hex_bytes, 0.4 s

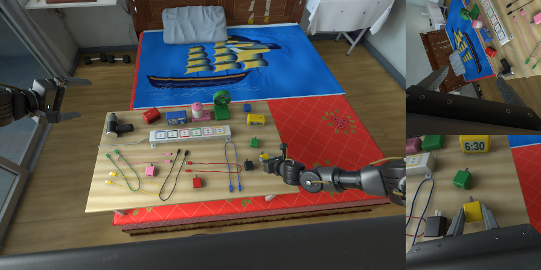R 296 832 413, -18 73 66, 96 0 26, 37. L -374 441 420, 37 62 69, -52 76 -40, 110. Base. Head -5 57. Camera 1613, 0 84 55, 100 0 0

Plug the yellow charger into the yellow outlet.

8EA7B776B7F780998AC20800800800800800800000800800800800800
